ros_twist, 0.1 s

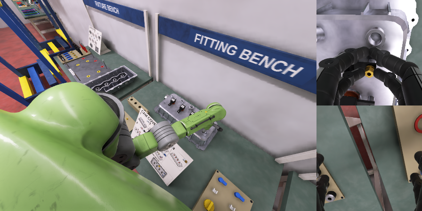R 147 -495 167, 0 0 -100, 42 91 0, 126, tips 18 -74 147, 18 74 147, -18 74 147, -18 -74 147. L 546 -7 101, 14 -2 -99, -98 15 -14, 0, tips 18 6 147, 18 -7 147, -18 -13 147, -18 14 147. Base. Head 38 53. Camera 91 44 804, 47 37 -80, 61 -79 0

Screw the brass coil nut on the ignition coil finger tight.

right_twist: {linear: {x: 0.000, y: 0.000, z: 0.000}, angular: {x: 0.00, y: 0.00, z: 0.00}}
right_gripper: {position: 0.126}
right_thumb: {thumb_x: 0.000, thumb_y: 0.000, thumb_z: 0.000}
right_index: {index_x: 0.000, index_y: 0.000, index_z: 0.000}
right_middle: {middle_x: 0.000, middle_y: 0.000, middle_z: 0.000}
right_ring: {ring_x: 0.000, ring_y: 0.000, ring_z: 0.000}
left_twist: {linear: {x: -0.035, y: 0.013, z: -0.006}, angular: {x: 0.31, y: -0.04, z: -1.99}}
left_gripper: {position: 0.000}
left_thumb: {thumb_x: 0.000, thumb_y: -0.088, thumb_z: -0.055}
left_index: {index_x: 0.000, index_y: 0.120, index_z: -0.084}
left_middle: {middle_x: 0.000, middle_y: 0.116, middle_z: -0.078}
left_ring: {ring_x: 0.000, ring_y: -0.117, ring_z: -0.077}
cmd_vel: {linear: {x: 0.000, y: 0.000}, angular: {z: 0.00}}
head: {pan: 0.00, tilt: 0.00}
